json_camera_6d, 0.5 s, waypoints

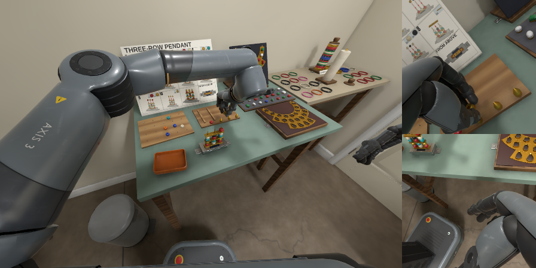R 426 68 287, -44 90 4, -28 -18 94, 96, tips 17 -13 122, 29 106 123, 6 107 125, -18 107 121. L 109 -97 587, -4 62 78, 35 74 -57, 7, tips 17 -35 124, 25 -58 124, 6 -60 125, -13 -41 58. Base. Head -2 46. Camera 1268, 0 -69 -72
{"right": {"position": [0.426, 0.068, 0.287], "rotation": [-0.852, -0.408, -0.327, -0.278, -0.176, 0.944], "gripper": 0.096, "thumb": [0.017, -0.013, 0.122], "index": [0.029, 0.106, 0.123], "middle": [0.006, 0.107, 0.125], "ring": [-0.018, 0.107, 0.121]}, "left": {"position": [0.109, -0.097, 0.587], "rotation": [0.936, -0.249, 0.250, 0.351, 0.742, -0.571], "gripper": 0.007, "thumb": [0.017, -0.035, 0.124], "index": [0.025, -0.058, 0.124], "middle": [0.006, -0.060, 0.125], "ring": [-0.013, -0.041, 0.058]}, "base": [0.000, 0.000, 0.000], "head": [-0.036, 0.804]}

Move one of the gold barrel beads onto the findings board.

{"right": {"position": [0.426, 0.068, 0.286], "rotation": [-0.852, -0.409, -0.327, -0.278, -0.176, 0.944], "gripper": 0.096, "thumb": [0.017, -0.013, 0.122], "index": [0.029, 0.106, 0.124], "middle": [0.006, 0.107, 0.125], "ring": [-0.018, 0.107, 0.121]}, "left": {"position": [0.113, -0.074, 0.622], "rotation": [0.936, -0.254, 0.242, 0.349, 0.747, -0.566], "gripper": 0.000, "thumb": [0.017, -0.037, 0.124], "index": [0.025, -0.057, 0.124], "middle": [0.006, -0.059, 0.125], "ring": [-0.013, -0.042, 0.058]}, "base": [0.000, 0.000, 0.000], "head": [-0.036, 0.804]}
